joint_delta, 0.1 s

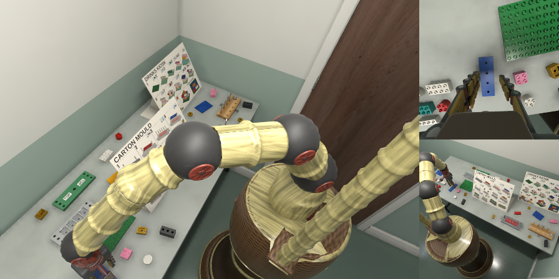R joints -53 39 34 70 0 36 53, 423 523 43, 0 0 -100, 1 -100 0, 52. Torso joints 303. Base. Camera 99 542 993, 31 -58 -75, -81 -58 11

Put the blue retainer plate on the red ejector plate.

R494512499491500498496500 B500500500
